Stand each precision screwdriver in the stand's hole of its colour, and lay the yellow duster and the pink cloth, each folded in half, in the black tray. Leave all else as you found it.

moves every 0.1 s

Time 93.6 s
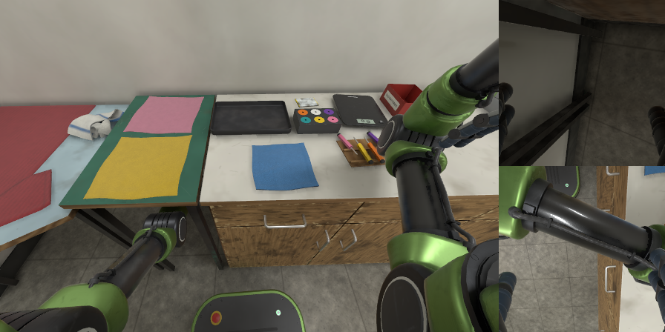C549 R581549286500600500493500600126t500425646i512574647m488574647e593573331 L433705399497588548506548412126t500575645i512426647m488426647e440634302

R499499499t500501500i500499500m500499500 L500499499t500499500i500501500m500501500
R496496501498498499500t500509500i500491500m500491500 L494499497502499500500t500491500i500509500m500509500
R489490504494495497500t500512500i500488500m500488500 L486500494504497500500t500488500i500512500m500512500
R482481511488491493500t500511499i500489499m500489499 L474502487507495500500t500489500i500511500m500511500
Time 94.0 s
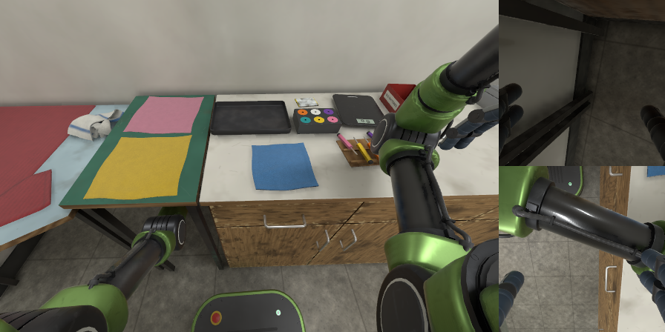C549 R580547287502600496490504599111t500435646i512563647m488563647e589573333 L430705398495586550508550414112t500565646i512436647m488436647e439635300

R474471518484486489500t500510499i500490499m500490499 L465504479509493501500t500489500i500511500m500511500
R471465528481481485500t500511500i500489500m500489500 L460507468509492501500t500489500i500511500m500511500
R469461535481478483500t500512500i500488500m500488500 L461510458508492501500t500489500i500511500m500511500
R469461543483477481500t500512500i500488500m500488500 L466512451506492501500t500489500i500511500m500511500
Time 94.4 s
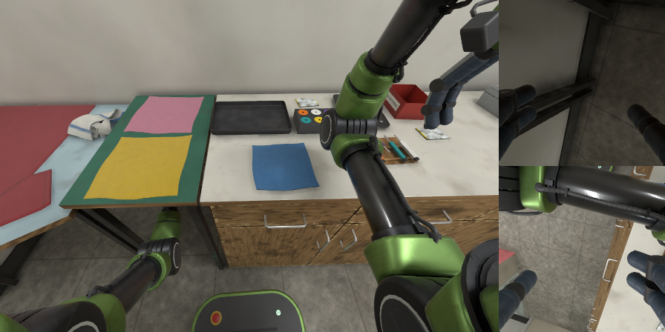C549 R571535296522595477472529592084t500448645i512550647m488550647e558572339 L418708387490581557515558420086t500552646i512449647m488449647e436646286

R468463548485477481500t500512500i500488500m500488500 L471514447504492501500t500489500i500511500m500511500
R467467551487477481500t500512500i500488500m500488500 L477515445502493501500t500497500i500503500m500503500
R466472553488477482500t500512500i500488500m500488500 L482516443500494501500t500486498i500511499m500511499
R465476554489478483500t500512500i500488500m500488500 L486517442499494500500t500498500i500501500m500501500
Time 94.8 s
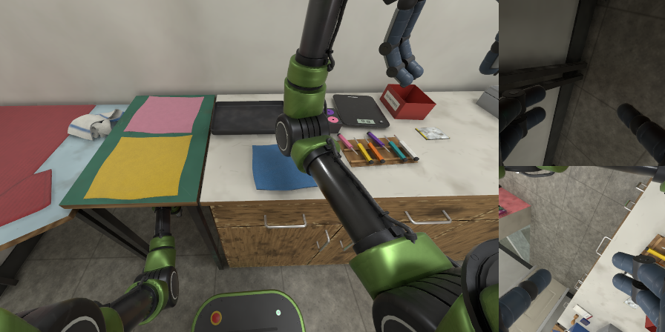C549 R561524314549583472458550576056t500463646i512536647m488536647e531572336 L410713368485580558520560423064t500540645i512459647m488459647e437654268

R463480555490478484500t500512500i500488500m500488500 L489517442498494499500t500487498i500511499m500511499
R462484555491479485500t500512500i500488500m500488500 L492517441497494499500t500503500i500499500m500499500
R461488555491479485500t500512500i500488500m500488500 L494517441496494499500
R460492555492480486500t500504499i500497499m500497499 L497517441495494499500
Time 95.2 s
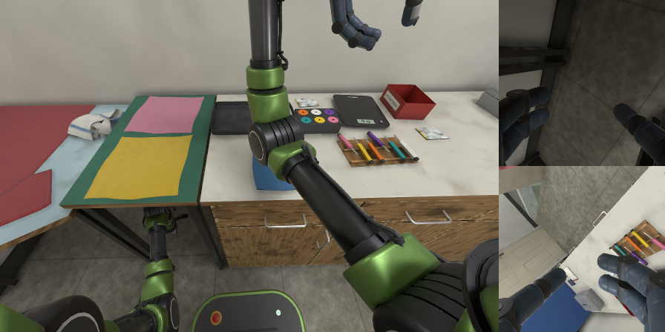C549 R549518331567571476453565560031t500476646i512523647m488523647e515572330 L407718351482582555526558422061t500540645i512461646m488461646e440658252

R460495555492481486500t500513495i500490497m500490497 L498516441494494498500
R459499554491481487500t500502500i500498500m500498500 L500516441494494498500
R459503554491481487500t500511497i500491498m500491498 L500516440493494498500
R459507553491481487500t500498502i500500501m500500501 L501515440493493497500
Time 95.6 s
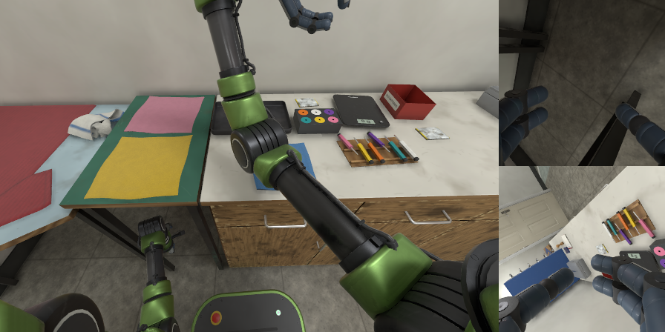C549 R533517352583554488454580539013t500486643i512516645m488516645e506572325 L407725328481586547533551420065t500542645i512459646m488459646e445660238

R460510553491481487500t500505499i500495499m500495499 L502514440492493497500
R461514552490481488500t500513495i500489497m500489497 L502513441492492496500
R461518552490481488500t500496501i500502501m500502501 L502512440492491496500
R462522552490481488500t500492503i500505502m500505502 L499511440492489496500
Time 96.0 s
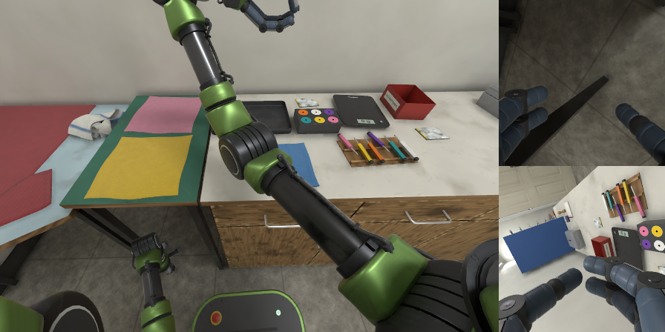C549 R519522371592540501460590520007t500488643i512512645m488512645e500572321 L407730308481591537543542420066t500542645i512459646m488459646e450659227

R464525551490482489500 L496509440492487496500
R466527549490482489500 L490506445493484496500
R469529547490482490500 L483502453494483497500
R473528540491484492500 L479499465496483498500
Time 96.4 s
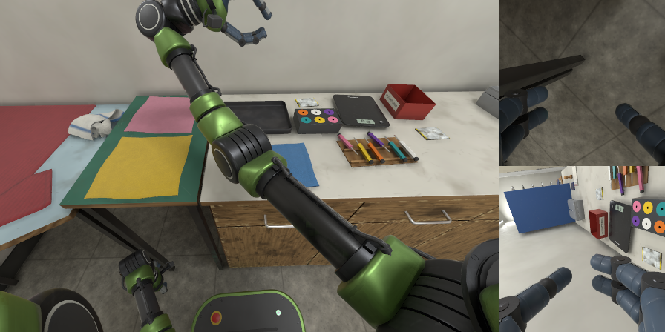C549 R506531388594529517471596501018t500482645i512517646m488517646e497572319 L403732290480594526559533426066t500542645i512459646m488459646e457658222

R480524532493487494500 L479497476498486499500
R488515521496492496500 L483496486500490500500
R495508510498495498500 L490497493
hold
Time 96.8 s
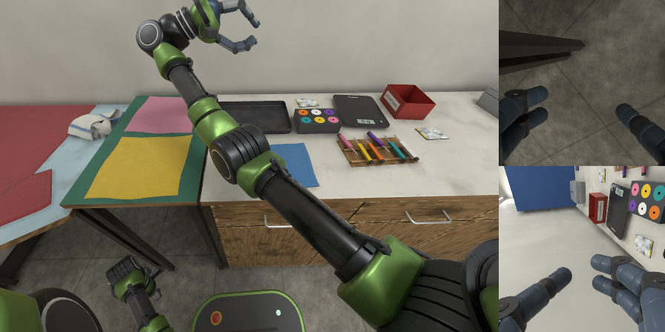C549 R502536395594525524476597494018t500481645i512517646m488517646e496571318 L398731285478595524567532433066t500542645i512459646m488459646e459658223

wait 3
R502499499
hold
L501498499
hold
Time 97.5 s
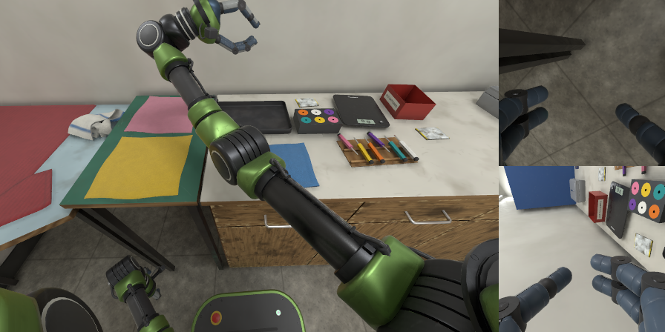C549 R502536395594525525476597494018t500481645i512517646m488517646e496572318 L398731285477595523567533433066t500542645i512459646m488459646e459658224

hold
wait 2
R501498499 L501497500
R501494499e500492500 L501494500e499495501
R502490499e500488500 L500490500e498491501
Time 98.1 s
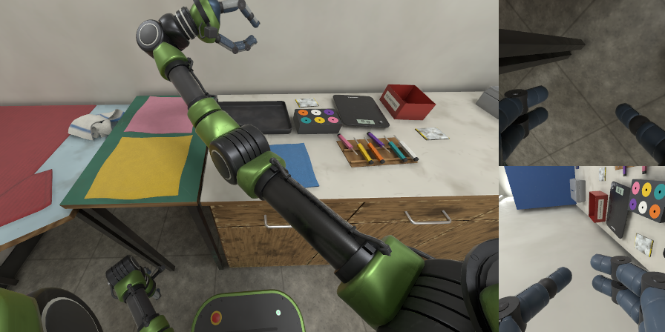C549 R502536395594525525476597494018t500481645i512517646m488517646e496572318 L398730285477595523567533433066t500542645i512459646m488459646e459658223

R502486498e500485500 L500486500e498486501
R502483498e500482500 L500483500e499483501
R501479499e500477500 L500479500e499479501
R501474499e500473500 L501474500e499476501
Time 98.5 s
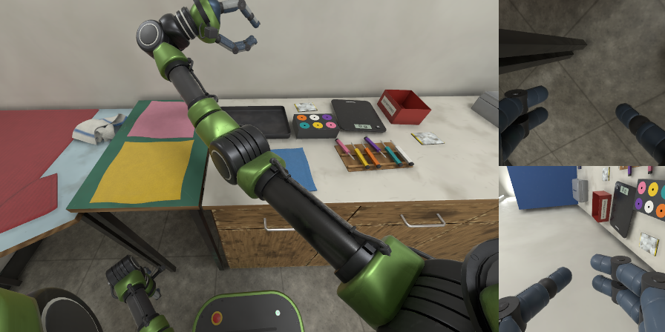C549 R502536395594525525476597494018t500481645i512517646m488517646e496573318 L398731285477595523567533433066t500542645i512459646m488459646e459659223

R502470499e500469500 L501470499e499474500
R502467498e500467501 L501467499e500473500
R502468498e500468501 L500468499e499473500
R501470498e500469500 L500470500e499473501
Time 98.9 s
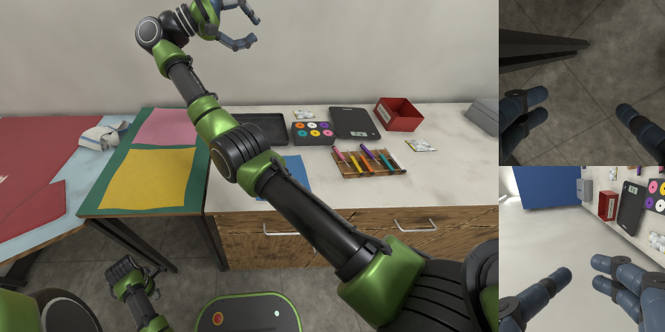C549 R502534395594525525476597494018t500481645i512517646m488517646e496572318 L398729285477595523567533433066t500542645i512459646m488459646e459659223

R501473499e500471500 L500472500e499473501
R501472499e500470500 L501472500e499473501
R502472499e500471500 L501472499e499473500
R502473498e500472500 L501473499e499473501
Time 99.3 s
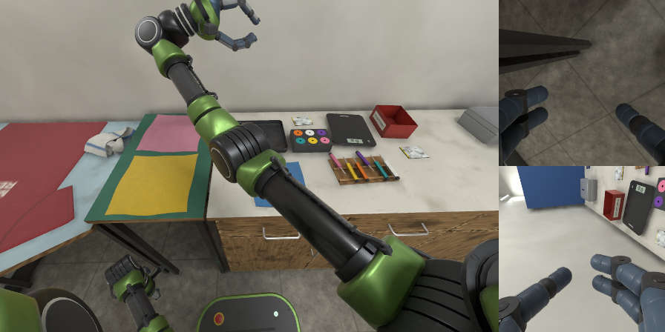C549 R502534395594525525476597494018t500481645i512517646m488517646e496570318 L398729285477595523567533433066t500542645i512459646m488459646e459658223

R502473498e500472500 L500473499e499473501
R502472498e500471500 L500472499e499473501
R502473499e500471500 L500473500e499473501
R502472499e500470500 L501472500e499473501
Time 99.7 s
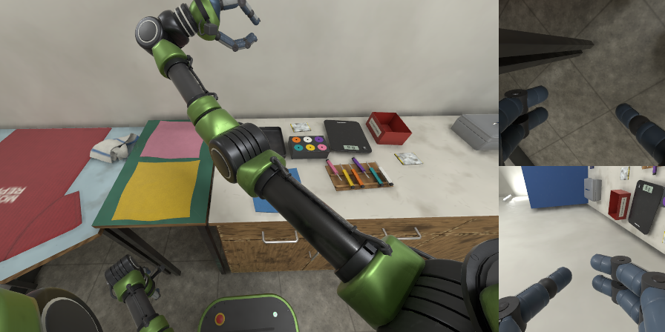C549 R502535395594525525476597494018t500481645i512517646m488517646e496570318 L398729285477595523567533433066t500542645i512459646m488459646e459658223

R502471499e500470500 L501471500e499473501
R501472498e500470500 L501471499e499473501
R501473498e500471500 L501473499e499473501
R501472498e500471500 L501472499e499473501
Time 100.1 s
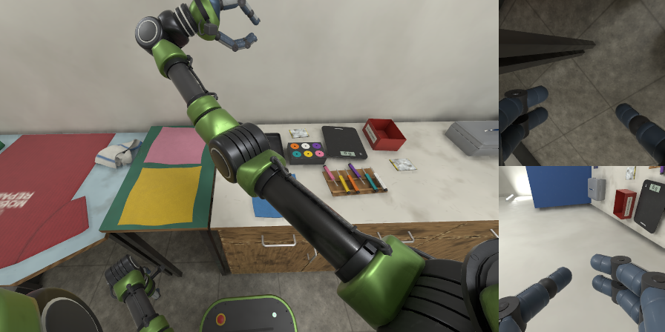C549 R502535395594525525476597494018t500481645i512517646m488517646e496570318 L398729285477595523567533433066t500542645i512459646m488459646e459657223

R502472498e500471500 L500472499e499473501
R502472498e500471500 L500472500e499473501
R502472498e500471500 L500472500e499473501
R502473499e500471500 L501472500e499473501
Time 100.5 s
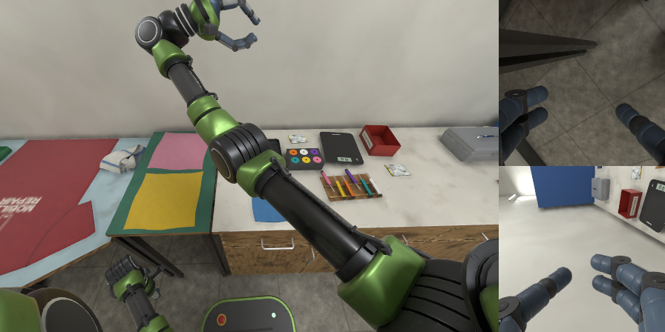C549 R502535395594525525476597494018t500481645i512517646m488517646e496572318 L398729285477595523567533433066t500542645i512459646m488459646e459659223

R502472499e500470500 L501471499e499473501
R502472499e500471500 L501472499e499473501
R502471498e500470500 L501472499e499473501
R502473498e500471500 L501473499e499473501
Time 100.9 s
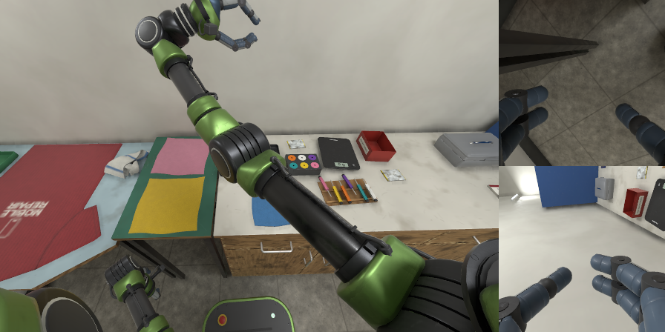C549 R502534395594525525476597494018t500481645i512517646m488517646e496572318 L398729285477595523567533433066t500542645i512459646m488459646e460659223

R502472498e500471500 L501472499e499473501
R502472498e500471500 L500472499e499473501
R502472498e500470500 L500472500e498473501
R502473498e500471500 L500472500e498473501
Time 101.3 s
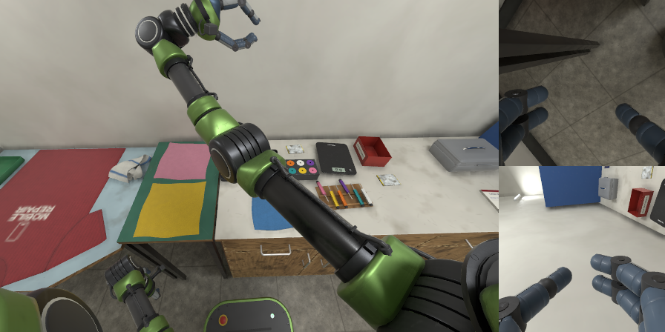C549 R502534395594525525476597494019t500481645i512517646m488517646e496571318 L398729285477595523567533433066t500542645i512459646m488459646e460658223

R502472498e500470500 L501472500e499473501
R502473498e500471500 L501472499e499473501
R502472498e500470500 L501472499e499473501
R502472498e500470500 L501472499e499473501
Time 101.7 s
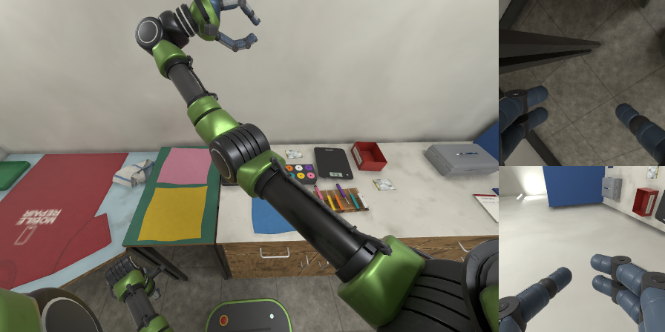C549 R502535395594525525476597494019t500481645i512517646m488517646e496572318 L398729285477595523567533433066t500542645i512459646m488459646e460659223

R502471498e500469500 L501472499e499473501
R502472499e500470500 L501472499e499473501
R502472499e500470500 L501472499e499473501
R502474498e500471500 L501473499e498473501
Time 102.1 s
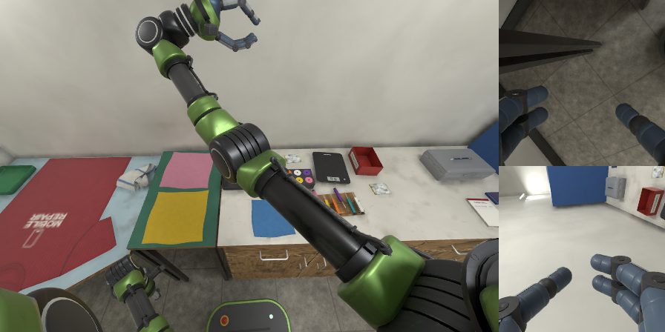C549 R502535395594525525476597494019t500481645i512517646m488517646e496572318 L398729285477595523567533433066t500542645i512459646m488459646e460659223

R502475498e500473500 L501475499e498473501
R502479498e500476500 L501479499e498474502
R502483498e500480500 L500483500e498479502
R502487498 L500487500e498486502
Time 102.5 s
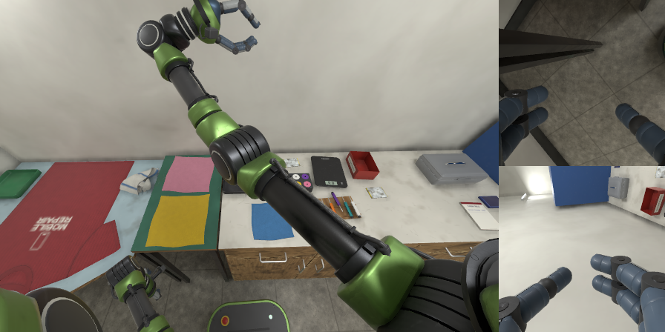C549 R502536395594525525476597494019t500481645i512517646m488517646e496573318 L398731285477595523567533433066t500542645i512459646m488459646e459658223

R502491498 L501491500e498492501
L501494499
hold
hold
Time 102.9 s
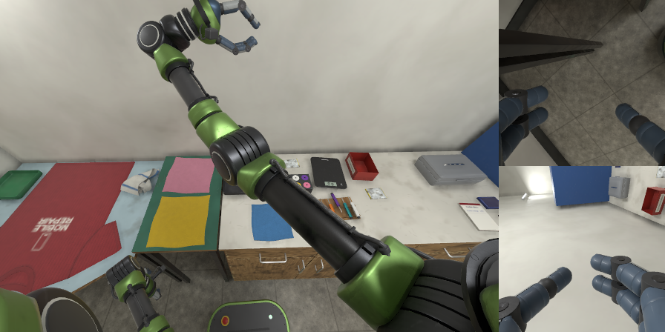C549 R502536395594525525476597494019t500481645i512517646m488517646e496573318 L398731285477595523567533433066t500542645i512459646m488459646e459658223

hold
R500509505500497497500 L493491496502503501500
R499522512501492493500 L485482494505507501500
R497539520501486488500 L476470494509515503500
R497550525501481484500 L472462496511521504500
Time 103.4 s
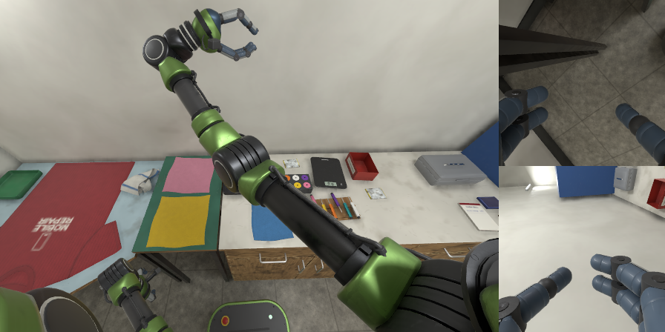C549 R501542399593519532483598493019t500481645i512517646m488517646e497581317 L394726284478593530562537430066t500542645i512459646m488459646e461657224

R497558526501476481500 L473459501511527505500
R499561525500474479500 L477460505509530506500
R499561522499472479500 L483464509507531507500
R500559519497471480500 L488467511506532507500
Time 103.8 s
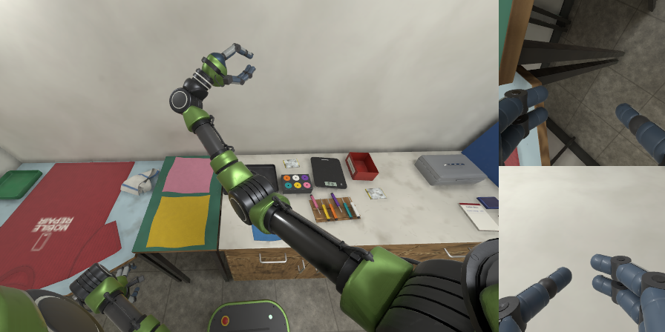C549 R499562409582499557508599491019t500481645i512517646m488517646e505610311 L386713285486587546534548419066t500542645i512459646m488459646e461658227

R499556515495470480500 L491469514504532507500
R499554512494470481500 L494471516503533507500
R497553510492470481500 L497473517502533507500
R496553508489471482500 L499474518501532506500
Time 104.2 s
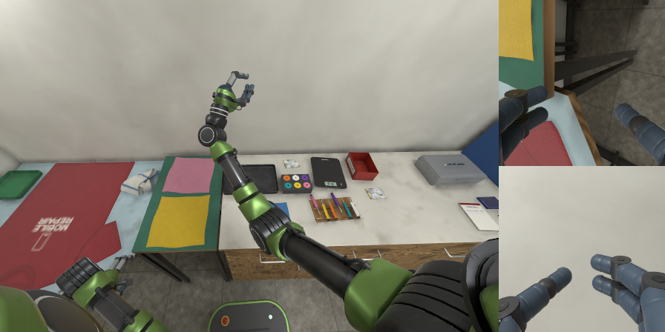C549 R498578414559488580530595492019t500481645i512517646m488517646e518633300 L383704290496585553502553415066t500542645i512459646m488459646e457659230

R495553506487471483500 L500476519501532506500
R494553503485472483500 L501476520500532507500
R493554501483472484500 L503477521500532507500
R492556500481473484500 L504477521499532507500
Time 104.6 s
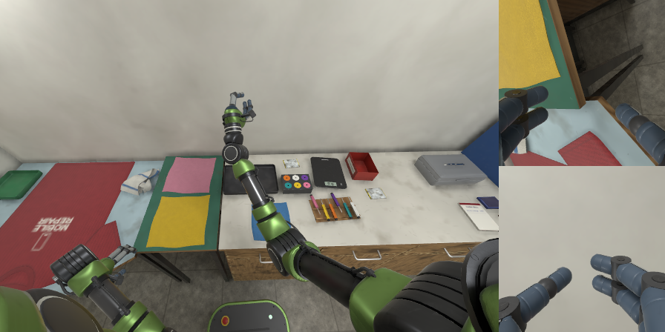C549 R494599417524495597554584491019t500481645i512517646m488517646e530645290 L383695298512585551463552423066t500542645i512459646m488459646e451659233

R492557498480474485500 L505478522499532507500
R493559497478476485500 L506479523498533508500
R494561495476477486500 L507479523498532508500
R496562493474478486500 L508479523498532508500
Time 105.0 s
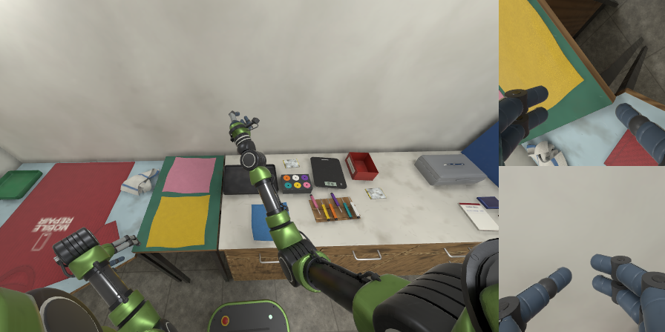C549 R491620417496517598570570490019t500481645i512517646m488517646e538649285 L385688306522588543432545442066t500542645i512459646m488459646e445660237

R499563490473479486500 L509479524498532508500
R502562488473480486500 L510479525497532509500
R505561486472481486500 L510479526497532509500
R507559484471482486500 L512478527497531509500
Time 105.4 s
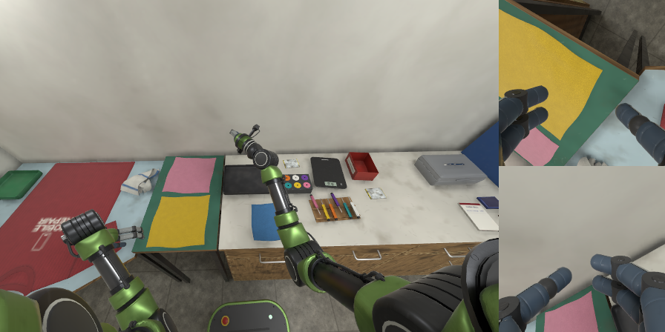C549 R490639414481545588582556489019t500481645i512517646m488517646e542650285 L388682313527591532413537467066t500542645i512459646m488459646e440659243

R510556481470483486500 L513478528497531509500
R514552478470484486500 L514477529497531510500
R517548476470485486500 L516477530497531510500
R520543474470485486500 L518476530497531511500
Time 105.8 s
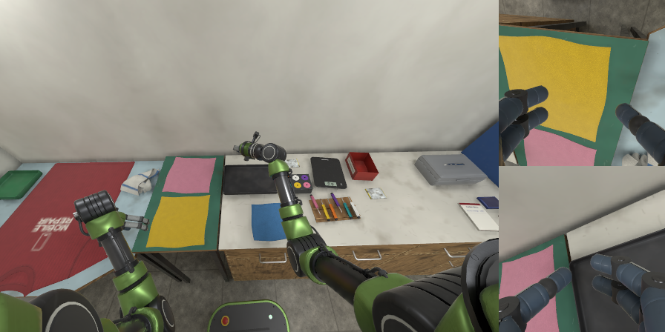C549 R494661406476577559593536490019t500481645i512517646m488517646e544647290 L392674324525595516403525504066t500542645i512459646m488459646e437658250

R522538472469486486500 L519476531498531511500
R525532470469486486500 L521475532498531511500
R527524469469486486500 L523474533498531512500
R529518468470486486500 L525473533498530512500
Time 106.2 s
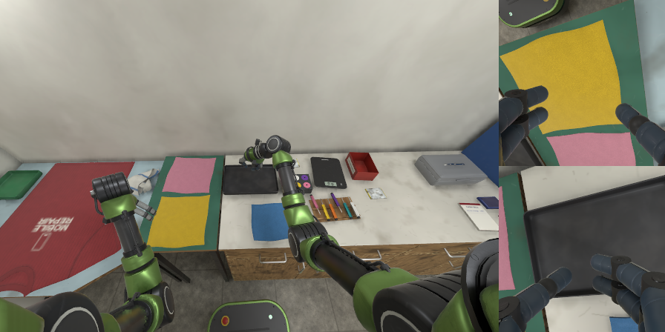C549 R502674396484596525598518497019t500481645i512517646m488517646e545642298 L399666334516599505409513539066t500542645i512459646m488459646e435657259

R529510469471487487500 L525473531499528512500
R527504471474489488500 L525475528499525511500
R523499477479491490500 L522479522499520509500
R518497482484493492500 L518483517499516507500
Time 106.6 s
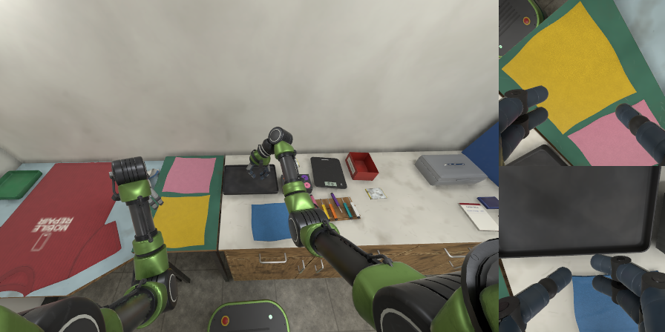C549 R511677386497600493600504507019t500481645i512517646m488517646e545636306 L406658344503600500424502564066t500542645i512459646m488459646e436655267

R511497488490496495500 L511490510
hold
R501498497498499499500
hold
